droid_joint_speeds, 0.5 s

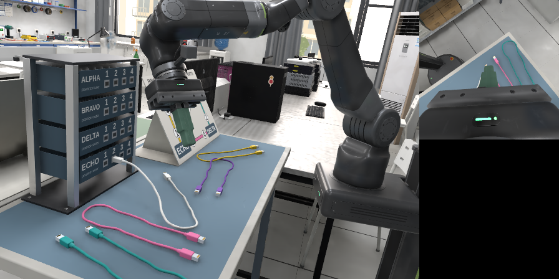R joints -38 51 45 34 92 -103, 512 437 212, -44 37 -82, 65 76 0, 0. Torso joints 480. Camera 374 1061 414, 15 -94 -29, -98 -18 11

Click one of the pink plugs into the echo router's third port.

[-0.09, 0.30, 0.00, -0.13, 0.00, -0.57, 0.75, 0.000]
